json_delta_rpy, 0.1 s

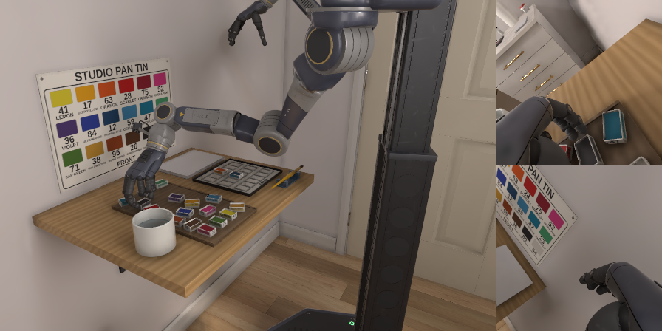R 366 -383 409, 0 0 -100, 100 0 0, 96, tips 15 -12 123, 21 106 124, 4 106 125, -13 107 122, -28 104 102. L 567 124 31, 0 2 -100, -34 -94 -2, 44, tips 15 -17 124, 24 -76 125, 7 -76 125, -10 -40 66, -21 -39 60. Base. Camera 117 965 495, 17 -91 -37, -98 -18 0

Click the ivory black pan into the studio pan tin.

{"left": {"position": {"x": 0.5, "y": -0.5, "z": -1.7}}}
